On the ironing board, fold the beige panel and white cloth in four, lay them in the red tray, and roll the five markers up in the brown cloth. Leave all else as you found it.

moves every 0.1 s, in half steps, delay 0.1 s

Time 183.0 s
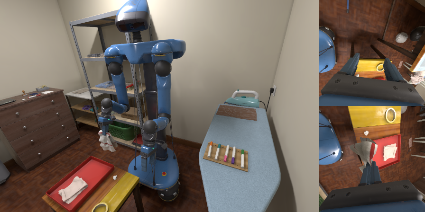C524 R388649464482593468457463417003e408633551 L471661395486595473456469416071e499632483

R499538502e500540500 L499538502e500540500
R500540500e500540500 L501540503e500540500
R500540500e500540500 L502540501e500540500
R502540501e500540500 L500540500e500540500
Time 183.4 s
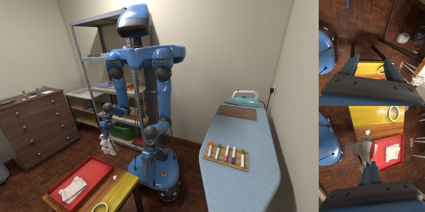C524 R388659464482593468457463417003e408644551 L471671395486595473456469416071e499643483

R502538501e500540500 L500538500e500540500
R500536500e501540498 L500536500e501540498
R500532500e500540496 L500532500e499540497
R500524500e499536493 L500524500e498536495
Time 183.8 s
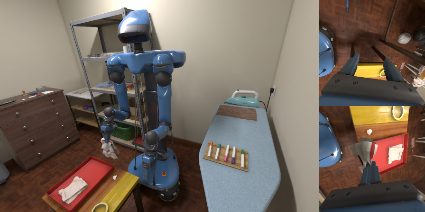C524 R388667464482593468457463417003e408653551 L471679395486595473456469416071e499652483

R500514500e500522496 L500512500e499520497
L500504500
hold
hold
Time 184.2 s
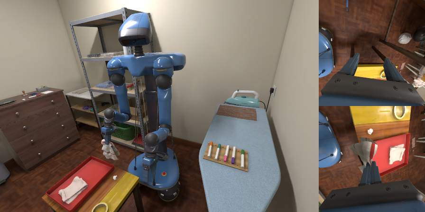C524 R388668464482593468457463417003e408656550 L471681395486595473456469416071e499655482

hold
hold
R492500499502494501500
R483500495505486504500
R473502491507478505500
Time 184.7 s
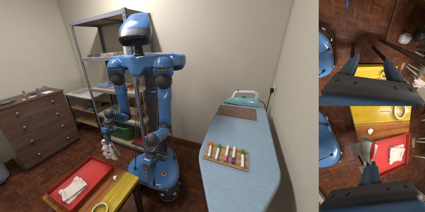C524 R387669463483593468460464416003e408656549 L471681395486595473456469416071e499655482

R468504488508472506500
R466504488508470506500
R466504488508470506500
R465504489508470506500
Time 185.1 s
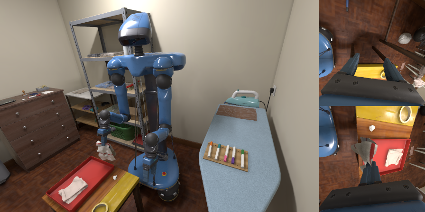C524 R381669461485594470478467408003e407656544 L471681395486595473456469416071e499655482

R467504490510470507500
R469504491509470508500
R469504491508470506500
R468506493508470506500
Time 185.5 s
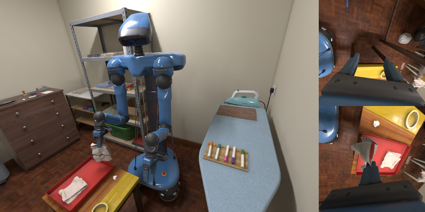C524 R374670459487596474501473404003e405656538 L471681395486595473456469416071e499655482

R468506493508468506500
R468506493508468508500
R470506494509470508500
R470506494510470507500
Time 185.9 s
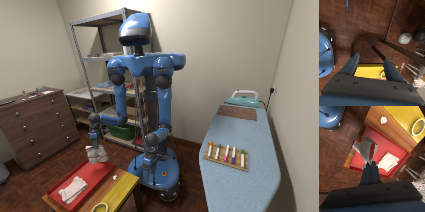C524 R367672457489597477525480405003e402655534 L471681395486595473456469416071e499655482

R470506494511470505500
R470508494511470505500
R471510496511470505500
R471508496512470503500
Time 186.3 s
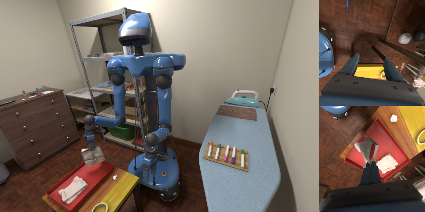C524 R360673455489598482547489413003e399654529 L471681395486595473456469416071e499655482

R473510497514470504500
R471510496513470506500
R471510496511470505500
R473512497511470505500
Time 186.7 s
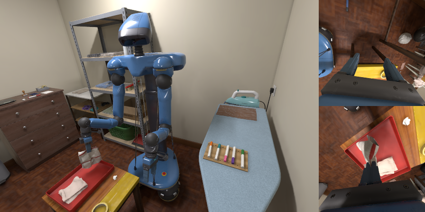C524 R354676455490599489566499425003e395652524 L471681395486595473456469416071e499655482

R475514498511470505500
R473512497511472505500
R474512500511472505500
R480510500509478504500
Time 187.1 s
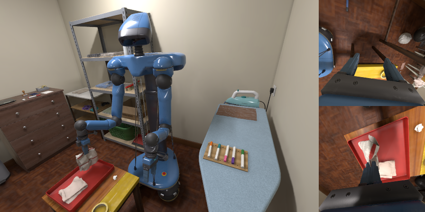C524 R347679454488599496583507444003e392651520 L471681395486595473456469416071e499655482

R487506501506484502500
hold
R498500499502498501500
hold
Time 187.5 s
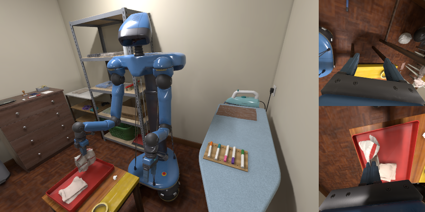C524 R344680454487599498588511453003e391650519 L471681395486595473456469416071e499655482

hold
hold
hold
hold
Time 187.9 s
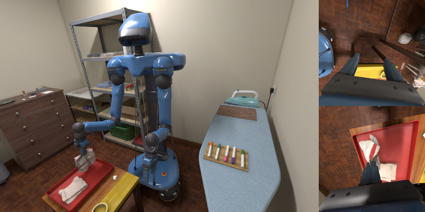C524 R344680454487599499588511453003e391650518 L471681395486595473456469416071e499655482

R502508501502498501500
R504518500503498503500
R509528495507500505500
R512532492508500508500
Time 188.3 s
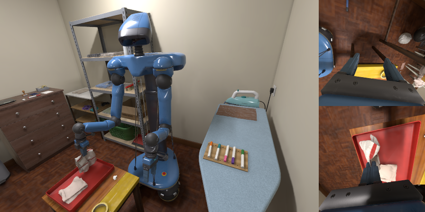C524 R345682454486599500588512454003e391650519 L471681395486595473456469416071e499655482

R517530492509500510500
R522530490510500511500
R524528489510500511500
R525526487510500513500
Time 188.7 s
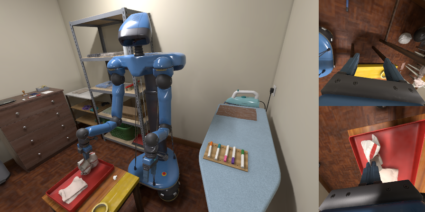C524 R348689452479598507586522455003e394650518 L471681395486595473456469416071e499655482

R525528487510500513500
R523528488508500512500
R523528488508500512500
R523528488508500512500
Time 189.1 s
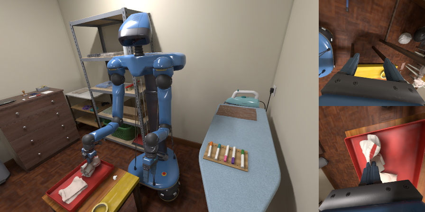C524 R354696449470594514584533456003e397650516 L471681395486595473456469416071e499655482

R523528488508500512500
R523528488508500512500
R523528488506500511500
R523528488506500511500
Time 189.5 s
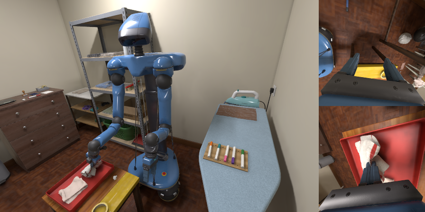C524 R359703446461590521580545459003e400649511 L471681395486595473456469416071e499655482

R523528488505500513500
R524528489505500513500
R524528489506500511500
R523524488505500509500
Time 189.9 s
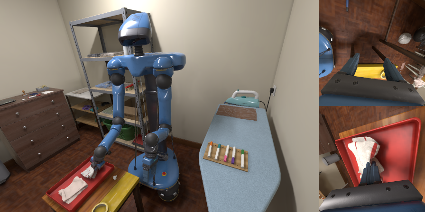C524 R364709444453585524575553461003e402647508 L471681395486595473456469416071e499655482

R519520491504500506500
R514514493502500505500
hold
hold
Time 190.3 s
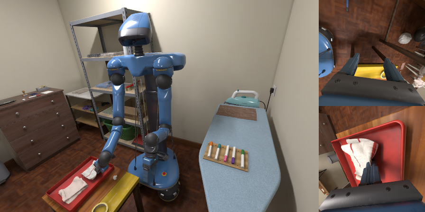C524 R368713442448581527572558462003e404645503 L471681395486595473456469416071e499655482

R500500500
hold
R500498500500500500510
R503496499500500500508
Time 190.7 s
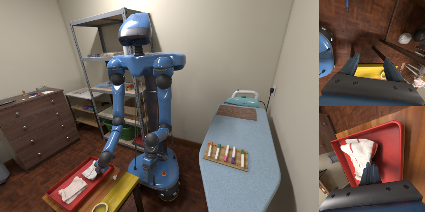C524 R368713441448581527572558462003e404645503 L471681395486595473456469416071e499655482

R505494498502500501527
R509484495
R517472492499498497529
R524458489495494491500
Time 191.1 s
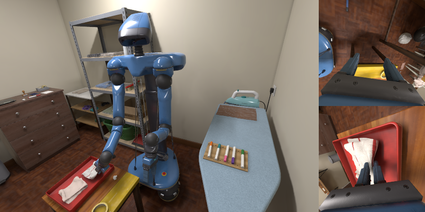C524 R370711440448581527572558463022e405645502 L471681395486595473456469416071e499655482

R527448488496490485505
R520446489495486482500
R512452492494482484500
R504456495494478484500
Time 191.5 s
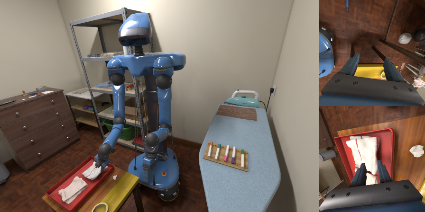C524 R375699438457588517583547469034e405647507 L471681395486595473456469416071e499655482

R497460497493474486500
R491462496495472487500
R488466497495472487500
R483466495492474488500
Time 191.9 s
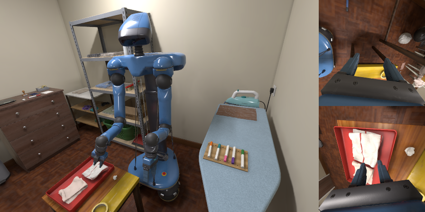C524 R374691437463593506591537483034e404649511 L471681395486595473456469416071e499655482

R479468493494474489500
R474470495495472487500
R467472495493472486500
R460474496493472486500
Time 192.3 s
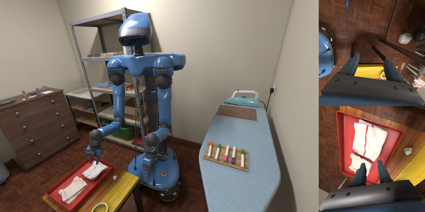C524 R369684436473596495596527501034e401650514 L471681395486595473456469416071e499655482

R456476496495472487500
R449482498494474489500
R444486500494474489500
R452490501494478489500
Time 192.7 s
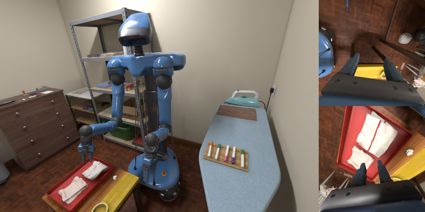C524 R358680435484598486596518520034e396649514 L471681395486595473456469416071e499655482

R464494502496486494500
R482496501499494497500
R496498500
hold
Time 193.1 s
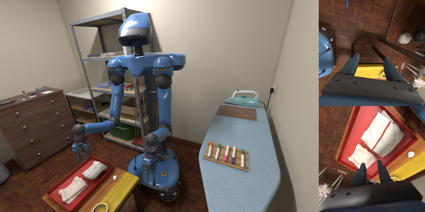C524 R352678435491598482595514529034e391648513 L471681395486595473456469416071e499655482

hold
hold
R499496502 L500494500
R500486500e501488503 L500486500e500486500
R500476500e501474503 L500476500e500474500
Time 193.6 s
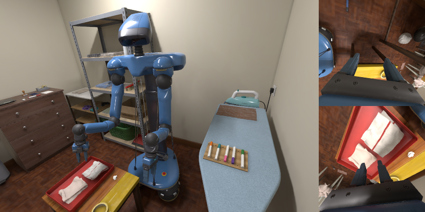C524 R352678435490598482595514529034e391648513 L471680395486595473456469416071e499655482

R500468500e501466503 L500468500e499466502
R501460503e500462500 L501460503e500462500
R500450500e498458499 L500452500e499458497
R500448500e499458497 L500448500e500458496
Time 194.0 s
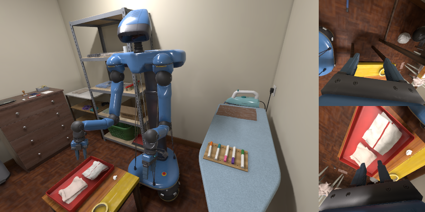C524 R352670435490598482595514529034e391639513 L471672395486595473456469416071e499646482

R500454500e500460500 L500454500e499460497
R500460500e500460500 L500460500e500460500
R500460500e500460500 L500460500e500460500
R500458500e500460500 L500458500e500460500
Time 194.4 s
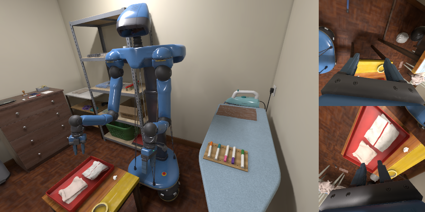C524 R352661435490598482595514529034e391632513 L471663395486595473456469416071e499639482

R500460500e499460502 L500460500e500460500
R500460500e499460502 L500460500e500460500
R500460500e501460503 L501462503e501460503
R500458500e500460500 L501460503e499460502
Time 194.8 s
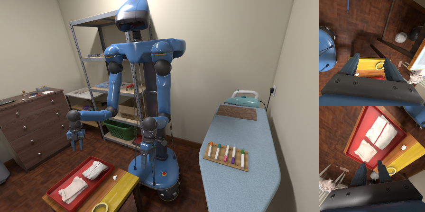C524 R352652435490598482595514529034e391623513 L470654395486595473456469416071e499630482

R500460500e499460502 L500460500e500460500
R500458500e499460502 L500458500e499460497
R500460500e501460503 L500460500e500460500
R500460500e501460503 L500460500e500460500
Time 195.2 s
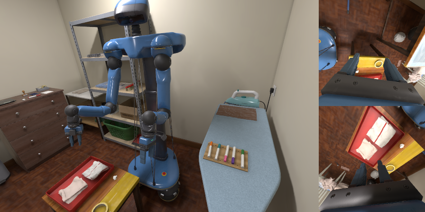C524 R352643435490598482595514529034e391614512 L471645395486595473456469416071e499621482

R500460500e501460503 L500460500e500460500
R500460500e501460503 L500460500e500460500
R500460500e501460503 L500460500e500460500
R502458501e501460503 L500458500e500460500
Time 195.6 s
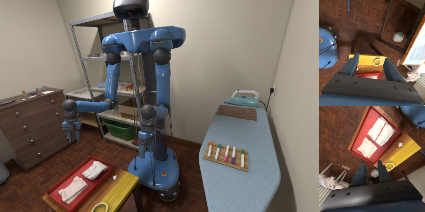C524 R352634435490598482595515528034e391605512 L471636395486595473456469416071e499612482

R502460501e501460503 L500460500e500460500
R500460500e499460502 L500460500e500460500
R499460502e499460502 L500460500e500460500
R499460502e501460503 L500460500e501460503
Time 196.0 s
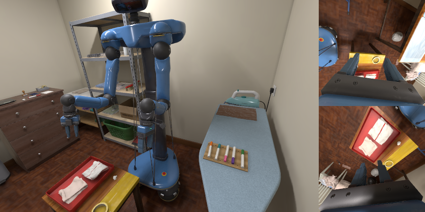C524 R352625435490598482595515529034e391596513 L471627395486595473456469416071e499603482

R500468500e501460503 L499466502e500460504
R500476500e503466503 L501476503e502466505
R500486500e501480503 L502486501e501480503
hold
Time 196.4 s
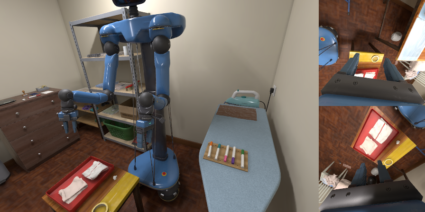C524 R352618435490598482595515528034e391588513 L470620395486595473456469416071e499594482

hold
R500498500
hold
hold
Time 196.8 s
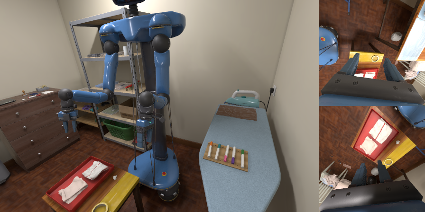C524 R352618435490598482595514529034e391587513 L471620395486595473456469416071e499594482

L507498520500500500496
L512500542500500500490
L521502563
L526500576503500499484
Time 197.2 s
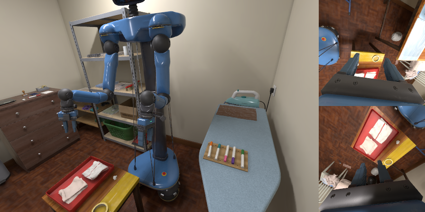C524 R352618435490598482595514529034e391587513 L472620401486595473456469416071e502595490

L527500584
L527502584503500499494
L527502584
L526502581503500499494
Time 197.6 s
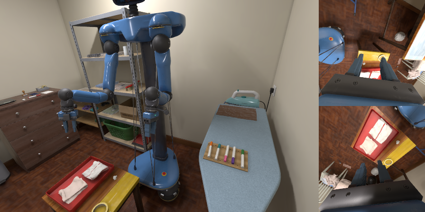C524 R352617435490598482595514529034e391587513 L478620419487596474456471415049e506594508

L526502581
L524502580503500499497
L520502565
L514500543
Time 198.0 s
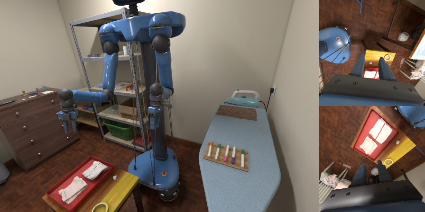C524 R352617435490598482595514529034e391587513 L483621435487596475456472415040e510591522

L508500521
hold
hold
hold
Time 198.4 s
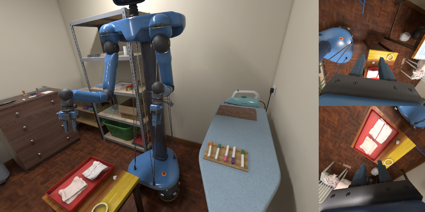C524 R352617435490598482595514528034e391587513 L485621441487596475456472415040e512588529

hold
B500502504
B500504510
B499507517
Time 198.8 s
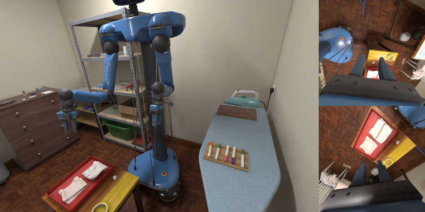C524 R353617434491598482595514529034e392587512 L486621441488596475456472414040e512588529

B499509524
B498512531
B498515537
B498517543
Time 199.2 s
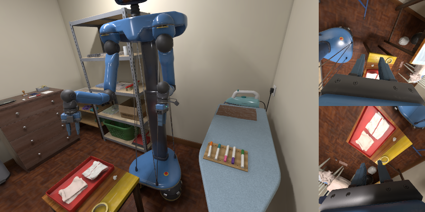C524 R363618426492598482592514535034e397587506 L496621441489596475462473412040e516588531

B498519549
B497521555
B496523560
B496525564
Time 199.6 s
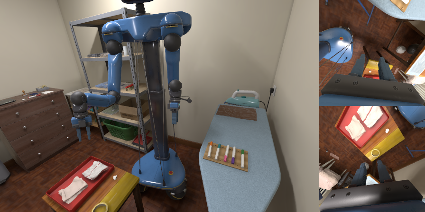C524 R394618407495598481585514551034e415587490 L522621445494596473478473406040e527588538

B496527568
B495528573
B495529576
B495530578
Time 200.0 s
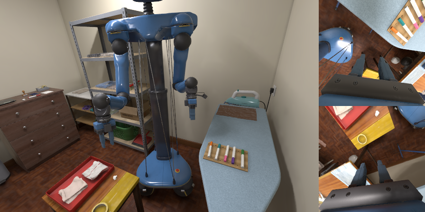C524 R429618393499598480574514566034e433587480 L548621454499596473496473404040e535588545

B495531580
B494532582
B494532583
B495532583
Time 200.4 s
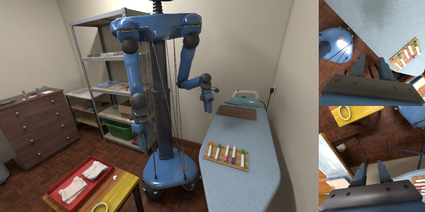C524 R480618385504598480556514582034e461587471 L580621473505596473519473406040e545588559

B495532583
B495532582
B494531580
B495530578
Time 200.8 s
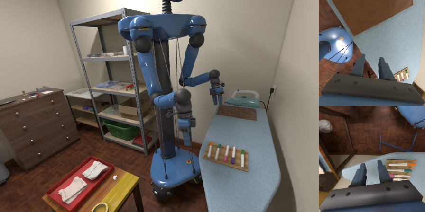C524 R538618392509598482530514594034e500587469 L610621505513596476545473415040e552588579

B495529575
L497498501 B496528572
B496526568
B496525564
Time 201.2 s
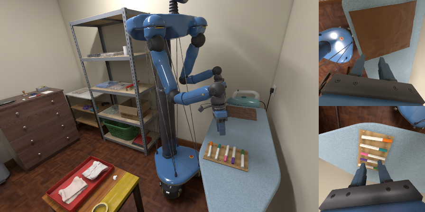C524 R577617407512598484511514598034e521587473 L624621532517596479561473426040e553588590

B496523559
B497521554
B498518548
B498516543
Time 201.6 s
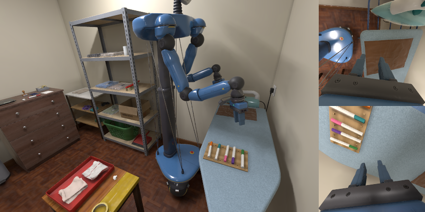C524 R613617429515598487491515598034e546587484 L633621561521596483575472440040e551588605

B498514536
B499512530
B499509523
B499506516
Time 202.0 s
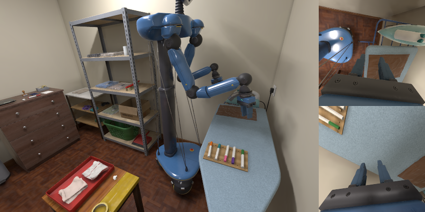C524 R629617443517598489480515597034e556587490 L636621577523596485581472448040e550588611

B500504509
hold
hold
hold
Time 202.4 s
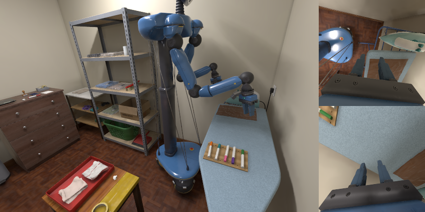C524 R632617447517598489478515596034e557587491 L636621580523596486582472450040e550588612

hold
hold
hold
R489502484499494502500
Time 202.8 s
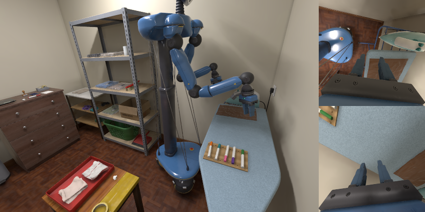C524 R632617446517598489478514596034e557587491 L636621580523596486582473450040e550588612

R476504464498486504500
R466508446500480504500
R459510434500474504497
R454512430499472506500
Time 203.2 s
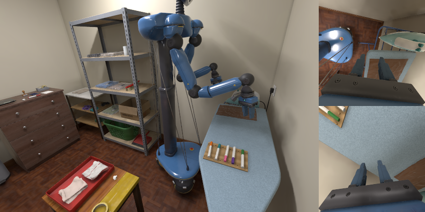C524 R627619438515598491466514593034e556586487 L636621580523596486582472450040e550588612

R456514431499472506500
R457516434498472506500
R455518433497472507500
R455520433497472507500
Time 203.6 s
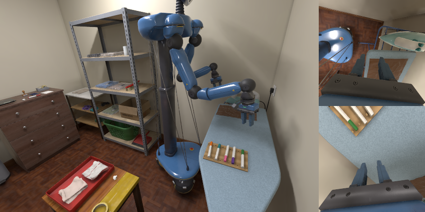C524 R618622424513599493449513585031e555585482 L636621580524596486582472450040e550588612

R457522434499472506497
R457522434499474506500
R457522434501476507500
R456526435501476509500
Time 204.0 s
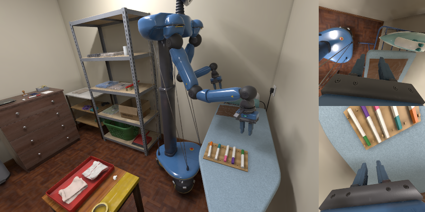C524 R609627410509599495431510572028e554583474 L636621580523596486582472450040e550588612

R458528436501476509500
R457532438503476508500
R460532441503478508500
R468526453501484507500
